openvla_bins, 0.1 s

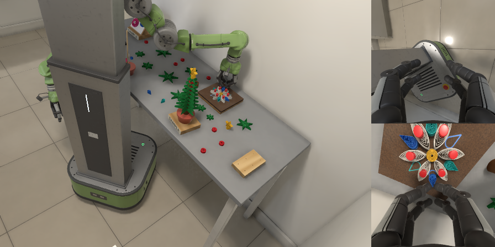R 197 -199 1335, -10 60 79, -93 -33 14, 3, tips 18 -10 147, 18 9 147, -18 10 147, -18 -9 147. L -662 -36 1439, 4 91 41, -63 -30 72, 50, tips 18 33 147, 18 -33 147, -18 -33 147, -18 33 147. Base. Camera 1630, 13 -67 -73

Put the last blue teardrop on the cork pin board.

128 128 128 128 128 128 6 128 128 128 128 128 128 128 128 128 128 128 128 128 128 128 128 128 128 102 128 128 128 128 128 128 128 128 128 128 128 128 128 128 128
